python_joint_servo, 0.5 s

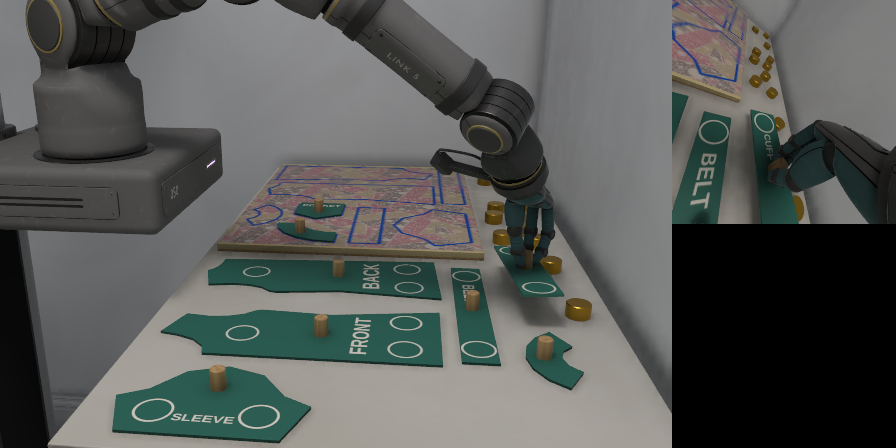R joints 26 67 26 68 19 35 -83, 613 -3 58, -1 0 -100, 64 77 0, 9, tips 12 28 105, 18 49 107, 4 50 105. Torso joints 566. Base. Camera 472 -842 365, -11 94 -31, 99 12 0
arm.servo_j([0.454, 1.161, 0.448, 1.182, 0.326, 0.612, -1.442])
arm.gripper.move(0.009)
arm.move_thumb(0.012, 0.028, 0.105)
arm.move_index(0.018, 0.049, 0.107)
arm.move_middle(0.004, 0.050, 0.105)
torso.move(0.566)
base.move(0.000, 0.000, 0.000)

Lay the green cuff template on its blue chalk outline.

arm.servo_j([0.469, 1.046, 0.472, 1.344, 0.344, 0.551, -1.421])
arm.gripper.move(0.000)
arm.move_thumb(0.014, 0.038, 0.102)
arm.move_index(0.018, 0.042, 0.104)
arm.move_middle(0.004, 0.048, 0.104)
